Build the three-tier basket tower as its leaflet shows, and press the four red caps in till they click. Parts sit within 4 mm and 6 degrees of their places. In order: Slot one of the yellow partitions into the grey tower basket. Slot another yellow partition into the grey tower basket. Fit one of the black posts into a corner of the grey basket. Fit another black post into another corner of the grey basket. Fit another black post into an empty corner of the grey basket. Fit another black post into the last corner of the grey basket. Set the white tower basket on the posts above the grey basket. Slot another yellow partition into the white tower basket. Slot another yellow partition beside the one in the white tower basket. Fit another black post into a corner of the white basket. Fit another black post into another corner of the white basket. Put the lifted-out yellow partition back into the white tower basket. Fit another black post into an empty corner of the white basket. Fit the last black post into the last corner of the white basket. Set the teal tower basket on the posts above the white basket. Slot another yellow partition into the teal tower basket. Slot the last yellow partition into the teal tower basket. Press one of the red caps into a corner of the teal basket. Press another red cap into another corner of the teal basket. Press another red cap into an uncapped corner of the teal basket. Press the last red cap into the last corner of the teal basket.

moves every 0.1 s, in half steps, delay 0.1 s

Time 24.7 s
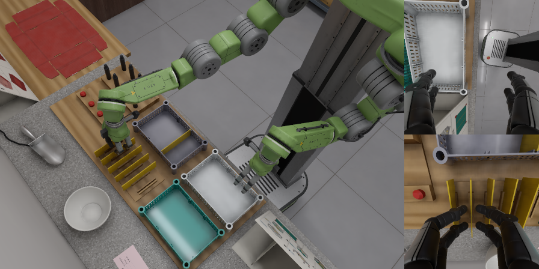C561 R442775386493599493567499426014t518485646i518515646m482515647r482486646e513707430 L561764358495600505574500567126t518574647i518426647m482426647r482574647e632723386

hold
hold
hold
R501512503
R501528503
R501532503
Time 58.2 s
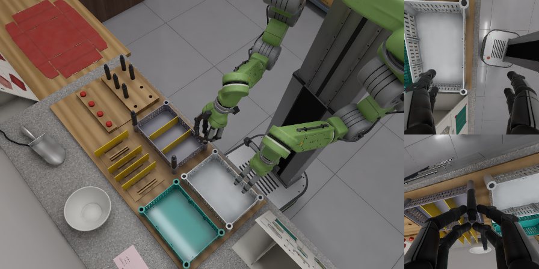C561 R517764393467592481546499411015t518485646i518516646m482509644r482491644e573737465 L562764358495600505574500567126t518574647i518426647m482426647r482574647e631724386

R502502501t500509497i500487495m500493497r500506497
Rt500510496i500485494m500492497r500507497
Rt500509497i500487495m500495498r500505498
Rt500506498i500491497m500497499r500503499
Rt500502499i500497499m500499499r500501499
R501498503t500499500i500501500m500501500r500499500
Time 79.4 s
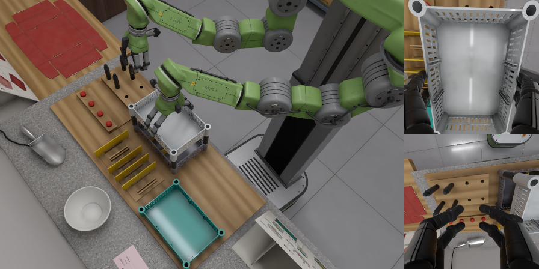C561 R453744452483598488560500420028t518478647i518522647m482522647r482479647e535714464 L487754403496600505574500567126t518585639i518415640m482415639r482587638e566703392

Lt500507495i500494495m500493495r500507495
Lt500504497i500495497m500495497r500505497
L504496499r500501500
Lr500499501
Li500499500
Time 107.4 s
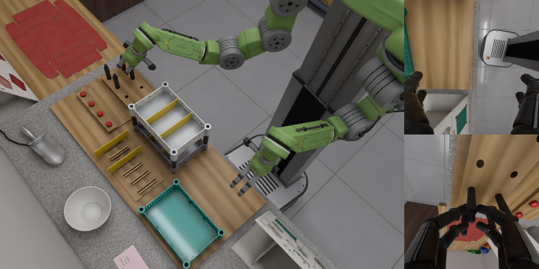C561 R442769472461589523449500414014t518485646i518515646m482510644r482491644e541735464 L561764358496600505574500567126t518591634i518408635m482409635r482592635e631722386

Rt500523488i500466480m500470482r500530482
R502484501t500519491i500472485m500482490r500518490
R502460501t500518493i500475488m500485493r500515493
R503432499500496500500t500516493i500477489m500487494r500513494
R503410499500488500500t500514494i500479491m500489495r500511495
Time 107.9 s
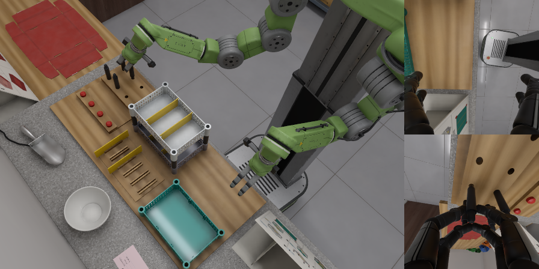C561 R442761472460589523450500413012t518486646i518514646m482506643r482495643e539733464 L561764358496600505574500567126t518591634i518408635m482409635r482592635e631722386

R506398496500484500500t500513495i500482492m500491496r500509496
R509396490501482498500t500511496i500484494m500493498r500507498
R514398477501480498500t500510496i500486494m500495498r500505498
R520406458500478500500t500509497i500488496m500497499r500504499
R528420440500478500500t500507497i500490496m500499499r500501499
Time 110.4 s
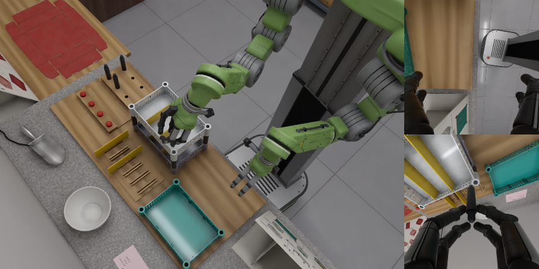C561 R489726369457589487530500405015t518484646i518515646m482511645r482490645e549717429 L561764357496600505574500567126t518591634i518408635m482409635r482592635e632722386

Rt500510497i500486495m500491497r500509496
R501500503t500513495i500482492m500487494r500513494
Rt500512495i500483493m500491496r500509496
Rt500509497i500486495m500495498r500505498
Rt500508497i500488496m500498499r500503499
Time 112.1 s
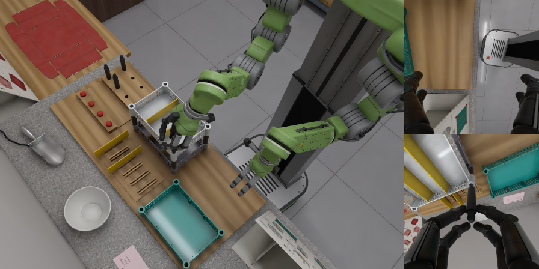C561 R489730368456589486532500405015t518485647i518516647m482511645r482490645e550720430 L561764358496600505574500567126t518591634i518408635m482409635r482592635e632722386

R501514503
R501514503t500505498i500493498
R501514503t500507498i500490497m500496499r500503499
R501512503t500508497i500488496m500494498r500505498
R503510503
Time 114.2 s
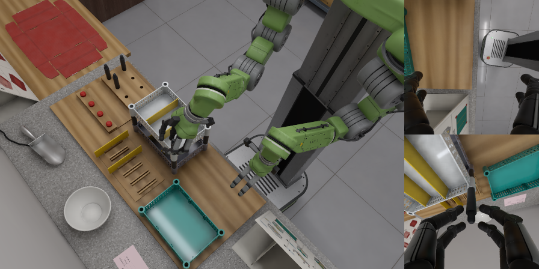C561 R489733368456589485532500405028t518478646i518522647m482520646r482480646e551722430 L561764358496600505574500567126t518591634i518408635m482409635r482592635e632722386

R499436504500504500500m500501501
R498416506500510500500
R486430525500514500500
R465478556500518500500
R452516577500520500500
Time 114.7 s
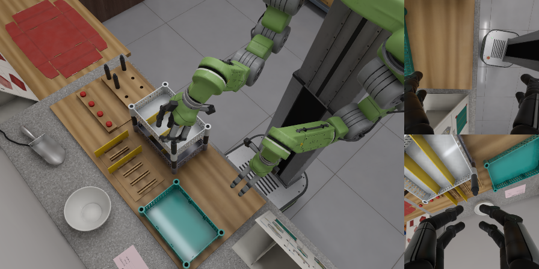C561 R485718374455589490522500402028t518478646i518522647m482522647r482479646e548712429 L562764357496600505574500567126t518591634i518408635m482409635r482592635e632722386

R446532583500520500500
R446534583500518500500
R448536582500518500500
R449536580502518501500
R449534580502518501500
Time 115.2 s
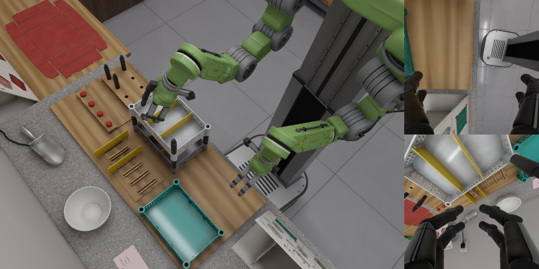C561 R470728397454589498505500400028t518478646i518522647m482522647r482479646e544720439 L561764358496600505574500567126t518591634i518408635m482409635r482592635e632722386

R449534580500518500500
R449534580500518500500e484518529
R449534580500518500500e488512530
R449534580502518501500e487514527
R451534581502518501500
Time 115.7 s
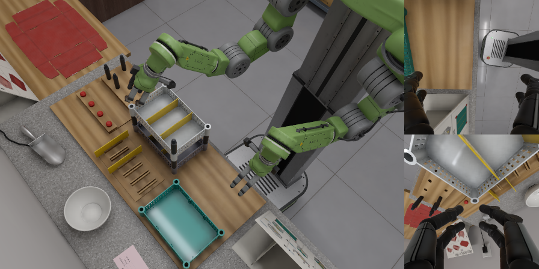C561 R455738419455589505488500401028t518478646i518522647m482522647r482479646e539725447 L561764358496600505574500567126t518591634i518408635m482409635r482592635e632723386

R449534580499518502500
R449534580499518502500
R449534580500518500500
R449534578502518501500
R449534578501518503500
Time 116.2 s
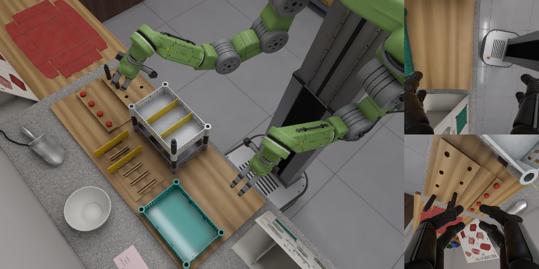C561 R440748441457589513471500404028t518478646i518522647m482522647r482479646e532728453 L561764358496600505574500567126t518591634i518408635m482409635r482592635e631723386

R449534578499518502500
R453532575499516502500
R462532559501514503500
R478532537502512501500
R493522517500508500500
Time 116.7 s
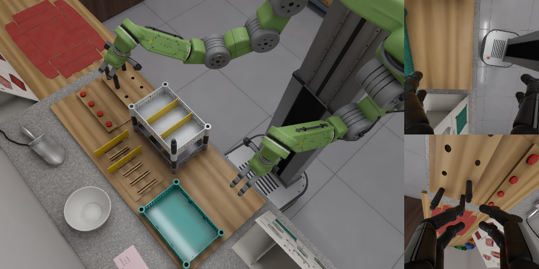C561 R428758459460589520457500410028t518478646i518522647m482522647r482479646e526728458 L561764358496600505574500567126t518591634i518408635m482409635r482592635e632723386

R501508503
hold
hold
hold
R502498501
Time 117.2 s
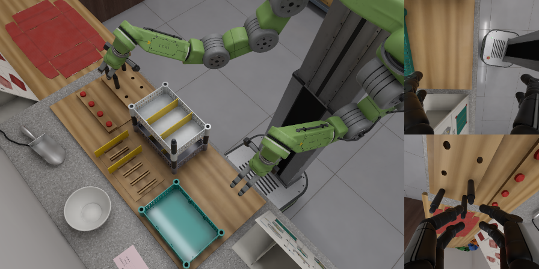C561 R428759459459589520456500410028t518478646i518522647m482522647r482479646e526729458 L561764358496600505574500567126t518591634i518408635m482409635r482592635e632723386

R502500501
R501512503
R501526503
R501532503
R502532501
R502528501
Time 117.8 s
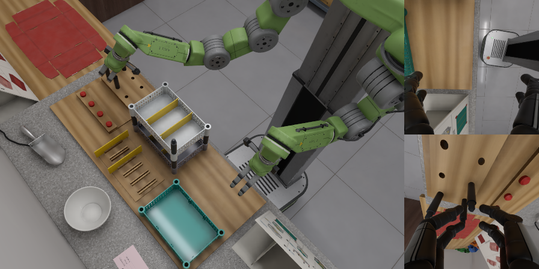C561 R428766460460589520456500410028t518478646i518522647m482522647r482479646e527731459 L561764358496600505574500567126t518591634i518408635m482409635r482592635e631723386

R503524499
R504514499
hold
hold
hold
hold
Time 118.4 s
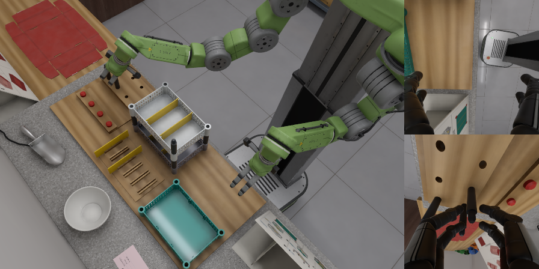C561 R428769459460589520456500410028t518478646i518522647m482522647r482479646e528732459 L561764358496600505574500567126t518591634i518408635m482409635r482592635e631723386

hold
R503496499
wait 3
Rt500504500i500495500m500494500r500505500
hold
Rt500504500i500495500m500494499
Rt500504500i500495500r500504500
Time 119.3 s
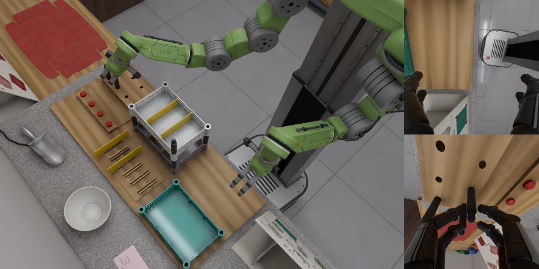C561 R428769459459589520456500410019t518482646i518517647m482516647r482483646e528732459 L561764358496600505574500567126t518591634i518408635m482409635r482592635e631723386

Rt500502500i500496499m500495499r500504499
Rt500511496i500483493m500483493r500516494
Rt500519491i500473486m500473486r500526487
Rt500514494i500480491m500483492r500517492
R502484501t500512495i500483493m500491496r500509496
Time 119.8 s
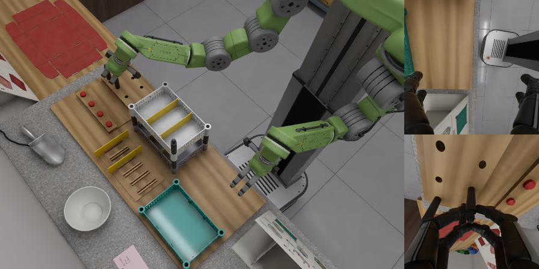C561 R428769459459589520456500410013t518485646i518514646m482504642r482494643e528732459 L561764358496600505574500567126t518591634i518408635m482409635r482592635e631723386

R502462501t500510496i500485494m500492497r500508497
R506436494499496502500m500492497r500507497
R512418481500490500500i500486494m500493497
R521416463502488501500
R529424442500486500500i500485494m500492496r500508496
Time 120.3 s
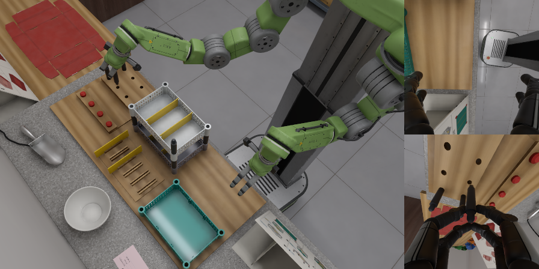C561 R430753455458589517462500408013t518485646i518514646m482505643r482493643e526728457 L561764358496600505574500567126t518591634i518408635m482409635r482592635e631723386

R537434430501486498500
R539442424501488498500
R539444420501488498500
R540444421501486498500
R540444422500486500500
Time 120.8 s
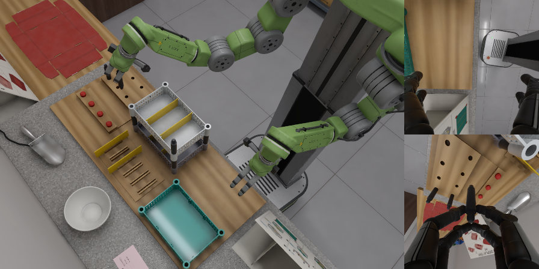C561 R440736435456589512473500404013t518485646i518514646m482505643r482493643e529722450 L561764358496600505574500567126t518591634i518408635m482409635r482592635e631723386

R540444422498488499500
R540448422501488498500
R539454424501486498500
R532474439500486500500
R521504463498490499500
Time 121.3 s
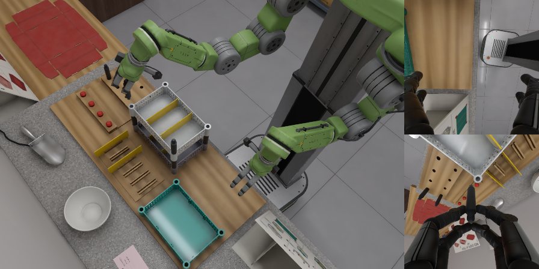C561 R450725414455589507486501401013t518485646i518514646m482505643r482493643e531716441 L561764358496600505574500567126t518591634i518408635m482409635r482592635e631723386

R510516482498494499500i500486495m500493497r500507497
R504510495
hold
hold
hold
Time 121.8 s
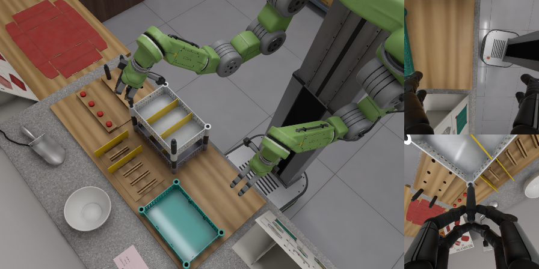C561 R450727412455589505488500401013t518485646i518514646m482505643r482493643e532717441 L561764358496600505574500567126t518591634i518408635m482409635r482592635e632723386

R503502503t501509496i500487494m500494497r500506497
R503506503499500502500
R503510503
R502512501t500510496i500486495m500493497r500507497
R502512501t500511496i500484494m500492496r500509496
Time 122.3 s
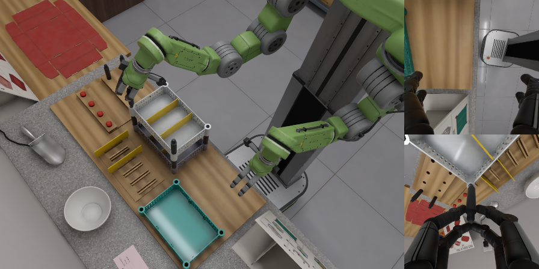C561 R450729413454589505488500401013t519485646i518514646m482505643r482493643e533719441 L561764358496600505574500567126t518591634i518408635m482409635r482592635e632723386

R502512501m500491495
R504518501m500491496e509506505
R502524501
R500522500t500511496i500484494m500490496r500510496
R500512500t500494503i500509504m500509503r500493503
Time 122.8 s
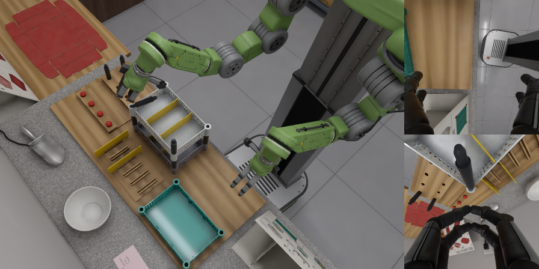C561 R450734412455589505488500401000t519492643i518504643m482505643r482493644e534721442 L561764358496600505574500567126t518591634i518408635m482409635r482592635e631722386

Ri500510504
Rm500509503
hold
Rm500502501
hold
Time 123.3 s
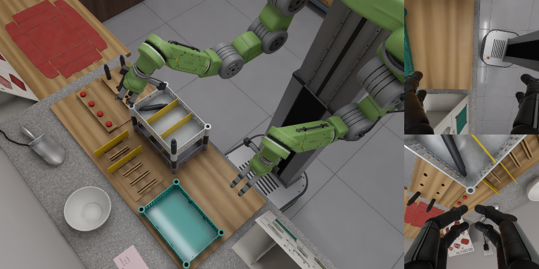C561 R451734412454589505488500401011t519486646i518514646m482514647r482486646e534721442 L561764358496600505574500567126t518591634i518408635m482409635r482592635e632722386

hold
hold
hold
hold
Lt500500501
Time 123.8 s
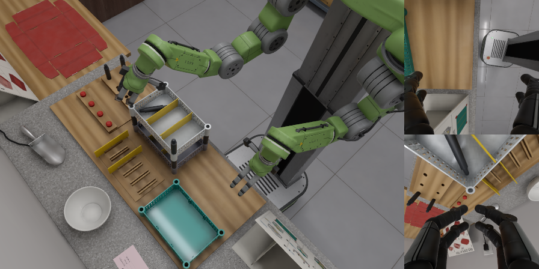C561 R451734412454589505488500401012t519486646i518514646m482514647r482486646e534721442 L561764358496600505574500567126t518592635i518408635m482409635r482591635e632722386

Lt500498503i500503502m500502502r500497502
Lt500492507i500508506m500508506r500492506
Lt500486509i500514509m500513509r500486509
Lt500485508i500515509m500515509r500485509
Lt500490505
hold
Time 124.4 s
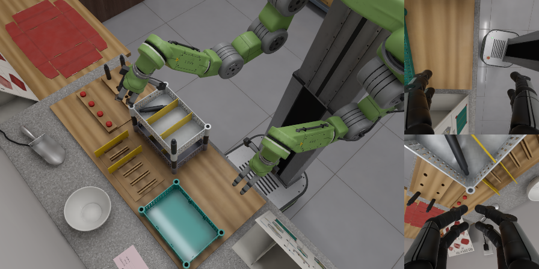C561 R450734412454589505488500401012t519486646i518514646m482514647r482486646e534721442 L561764358496600505574500567126t518575645i518424645m482424645r482576645e632722386

hold
Lm500501501
Rt500496500i500503500m500503500r500496500 Lt500497501i500504501m500505501r500496501
R501490504503492503500t500493500i500507500m500507500r500493500 Lt500492500i500509500m500510500r500490500
R499484510509484505500 Lt500488500i500512500m500513500r500487500
R494490525513478506500 Lt500490500i500511500m500511500r500489500
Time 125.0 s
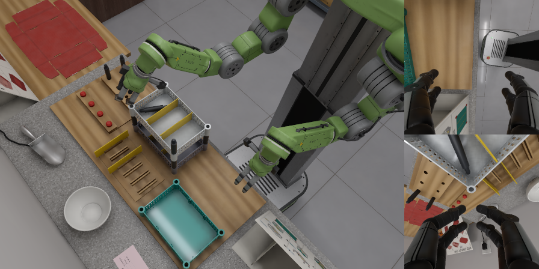C561 R450733413453588505494502400023t519480646i518519646m482519647r482481646e534721443 L561764358496600505574500567115t518566647i518435647m482436647r482564647e632722386

R486502542514474509500 Lt500492500i500511500m500512500r500488500
R484510549516472509500 Lt500494500i500512500m500512500r500488500
R483512551518470510500 Lt500495500i500511500m500512500r500488500
R483514551515470511500 Lt500494500i500511500m500512500r500488500
R483516553515470511500 L502496501t500493500i500512500m500512500r500488500
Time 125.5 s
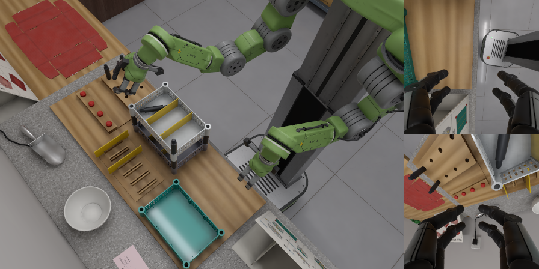C561 R445735426444583503520518404025t519479646i518521646m482521647r482479646e538727450 L561764358496600505574500567087t518554647i518452647m482453647r482547647e632722386

R483514553518470510500 L499476502496506505500t500492500i500512500m500512500r500488500
R483512551518470510500e508508515 L496456507494514511500t500491500i500512500m500512500r500488500e502504501
R485512552515472511500e508504513 L482446517494522511500t500491500i500512500m500512500r500488500e489508494
R485514552515470511500 L464448526493530508500t500491500i500512500m500512500r500488500e472498489
R483514551515470511500 L447460535494534504500t500490500i500512500m500512500r500488500e460486487
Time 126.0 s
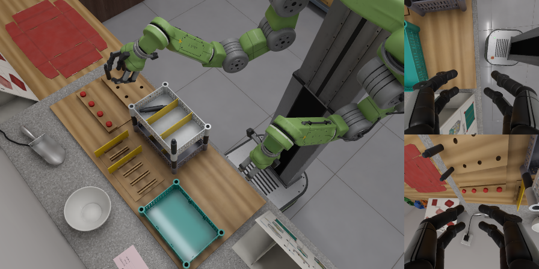C561 R439739441436576498546537419025t519479646i518521646m482521647r482479646e542732458 L555752362488599501586509551052t518539647i518471647m482473647r482527647e629722385

R483514547514474509500 L438474543496534501500t500488500i500513500m500512500r500488500e449484488
R488512536512480508500 L433482545496534499500t500488500i500512500m500510500r500493500e440486491
R492506525511482506500 L431484545496536499500t500487500i500506500m500505500r500494500e437486494
R498502514522474505500 L433484545496536499500t500487500i500504500m500504500r500496500e433488499
R503500505536460505500 L435484546496536499500t500496499i500506498m500506498r500494498
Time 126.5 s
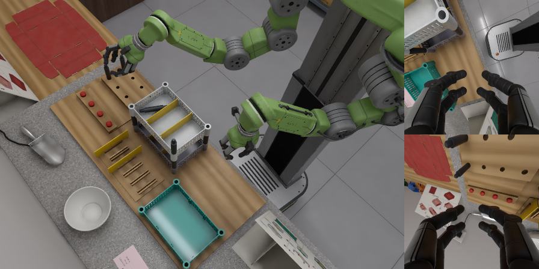C561 R436742448432574495561552440025t519479646i518521646m482521647r482479646e545733462 L536748374491600500598508519020t518520647i518484647m482484647r482516647e613718383

R504498499549448505500 L433484545496536499500t500488495i500520492m500520492r500480492
R504496499558438504500 L433484545496534499500t500496500i500501500m500499500r500499500
R504498499564430504500 L433484545497534501500t500491498i500508497m500507497r500492497
R502500501568426505500e502498501 L433484545497536501500t500503502i500490504m500492503r500508503e437472513
R502498501570424506500e500502500 L433484545496536499500t500502501e436464517
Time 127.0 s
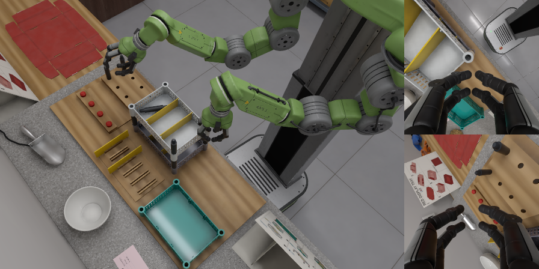C561 R436742448433574495573568511025t519479646i518521646m482521647r482479646e546732462 L519744386494600499599506489003t518512645i518493644m482492644r482508644e594711386

R504496499570424506500e498502499 L433484545496536499500e435464519
R504498499570424506500e498504499 L433486544497534501500e437466520
R503496499570424506500e498504499 L433484544497534501500e439464520
R503496499570424506500 L433484544497536501500
R504498499568424505500 L433484544496536501500
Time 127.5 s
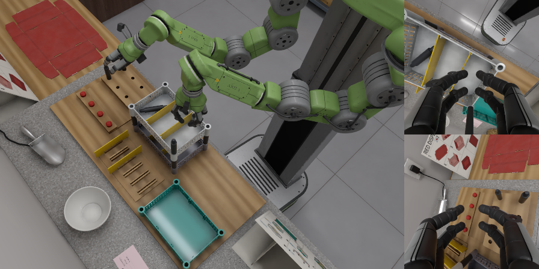C561 R436742448432574495524529593025t519479646i518521646m482521647r482479646e545733462 L498739400496600498589502454014t518515646i518485647m482486646r482515646e576701392

R504498499564430504500 L435488544496536501500
R504498501558438504500 L436494542497536501500
R504498501545450504500 L442508538497534503500
R503498499530464504500 L452522531497532503500
R503498499516482501500 L473534519499524502500
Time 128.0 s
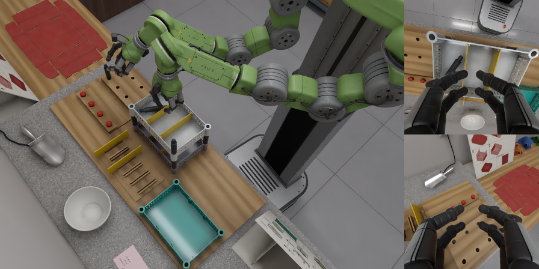C561 R436742448433574495478487597025t519479646i518521646m482521647r482479646e546731462 L482741410496600495570499429014t518515646i518485647m482486646r482515646e560694399

Re508482501 L489536507499514504500
L498524499499506504500
Re506490500 L503508497
R504496499
hold
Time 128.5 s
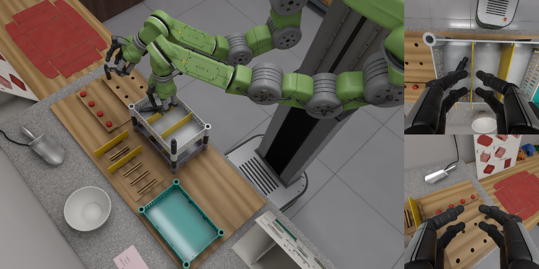C561 R436741448433574495478486597025t519479646i518521646m482521647r482479646e547729462 L481746411495600495567500426014t518515646i518485647m482486646r482515646e559696399

L502502501
L504514501
L506526500
L506530500
L506526500
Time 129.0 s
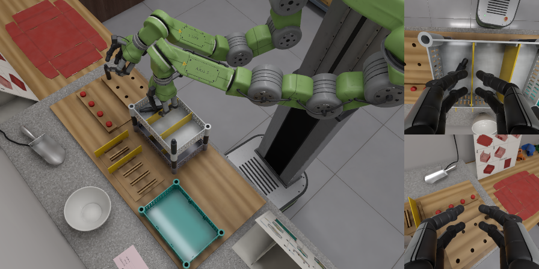C561 R436742448433574495478486597025t519479646i518521646m482521647r482479646e547730462 L481751411495600495567500426014t518515646i518485647m482486646r482515646e560699399

L504514499
L504504499502502501500
hold
L504498499500500500500
Lt500498500i500503500m500502500r500498500
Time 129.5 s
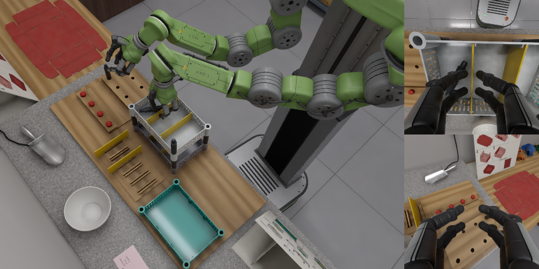C561 R436742448433574495478486597025t519479646i518521646m482521647r482479646e547730462 L481753411495600496567500425014t518515646i518485647m482486646r482515646e560700399

Lt500496500i500506500m500504500r500495500
Lt500496500m500504500
Lt500496500i500506499m500505500r500495500
Lt500496500i500506499m500505500r500495500
Lt500496500i500505500m500505500r500495500
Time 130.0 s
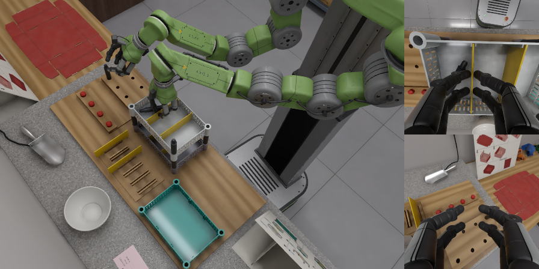C561 R436742448433574495478486597025t519479646i518521646m482521647r482479646e547730462 L481753411495600495567500425001t518509647i518492647m482492647r482509647e560700399

L504496499t500495500i500499500m500505500r500500499
L504480499t500490495i500516492m500515493r500484492
L503464499t500480488i500531480m500530481r500469481
L503454499t500472481i500541469m500539469r500460470
L504454499i500539470m500538470r500461471
